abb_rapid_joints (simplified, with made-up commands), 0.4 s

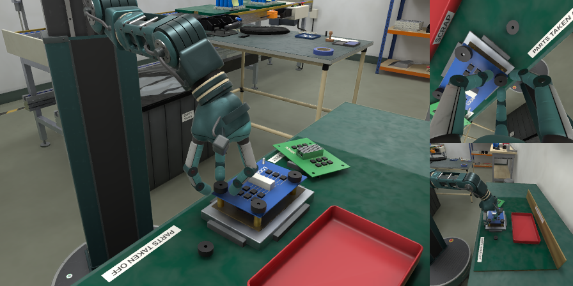R joints -10 9 84 18 -57 152, 485 99 86, 0 0 -100, -84 -54 0, 36, tips 0 -26 153, 23 13 152, -22 13 152. Torso joints 835. Base. Camera 944 -140 428, -80 40 -46, 45 90 0
MoveAbsJ [-9.9,9.1,84.0,17.7,-56.9,152.1], v10, fine, tool0;
g_MoveTo 35.6;
Set_thumb [0.0,-26.1,152.7];
Set_index [22.8,13.2,152.4];
Set_middle [-22.5,13.0,152.2];
Set_torso [835.2];
Set_base [0.0,0.0,0.0];

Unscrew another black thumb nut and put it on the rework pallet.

MoveAbsJ [-11.3,8.4,84.4,12.2,-54.3,160.6], v60, fine, tool0;
g_MoveTo 21.4;
Set_thumb [0.0,-18.3,152.7];
Set_index [16.3,8.7,152.5];
Set_middle [-16.0,9.5,152.3];
